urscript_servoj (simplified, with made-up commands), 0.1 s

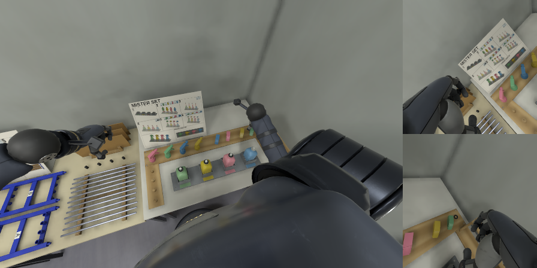R joints -11 22 22 114 -8 -93 61, 361 -514 221, 0 0 -100, 22 -98 0, 22, tips 17 21 106, 17 72 108, 7 43 74, -10 40 66, -21 39 60. L joints 80 51 -90 121 53 -60 50, 500 120 373, 0 0 -100, -88 48 0, 24, tips 16 -20 106, 17 -74 107, 6 -44 74, -10 -40 66, -21 -39 59. Torso joints 930. Base. Head -31 56. Camera 111 -37 829, 48 -29 -83, -52 -85 0
right: servoj([-0.1922, 0.3890, 0.3768, 1.9882, -0.1343, -1.6181, 1.0650])
right: rq_move(197)
right: set_thumb([0.017, 0.021, 0.106])
right: set_index([0.017, 0.072, 0.108])
right: set_middle([0.007, 0.043, 0.074])
right: set_ring([-0.010, 0.040, 0.066])
right: set_little([-0.021, 0.039, 0.060])
left: servoj([1.3918, 0.8827, -1.5718, 2.1050, 0.9167, -1.0499, 0.8727])
left: rq_move(190)
left: set_thumb([0.016, -0.020, 0.106])
left: set_index([0.017, -0.074, 0.107])
left: set_middle([0.006, -0.044, 0.074])
left: set_ring([-0.010, -0.040, 0.066])
left: set_little([-0.021, -0.039, 0.059])
set_torso([0.930])
set_base([0.000, 0.000, 0.0000])
set_head([-0.5474, 0.9797])

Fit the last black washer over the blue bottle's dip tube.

right: servoj([-0.0906, 0.3937, 0.3953, 1.9033, -0.1961, -1.7004, 1.1272])
right: set_index([0.017, 0.073, 0.108])
right: set_ring([-0.010, 0.041, 0.066])
left: rq_move(191)
left: set_middle([0.006, -0.044, 0.073])
left: set_ring([-0.010, -0.040, 0.065])
